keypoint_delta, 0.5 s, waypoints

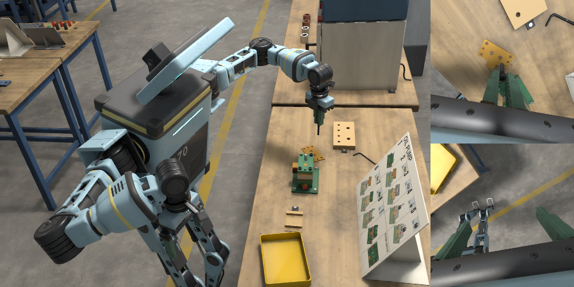R -179 875 795, 0 100 0, -53 0 -85, 110. L 299 1026 1491, -1 100 -1, 56 -1 -83, 12. Base. Camera 1196, -7 59 81, 99 11 0

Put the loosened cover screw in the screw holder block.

R500500500 L575523599485499507518499494 B500500500
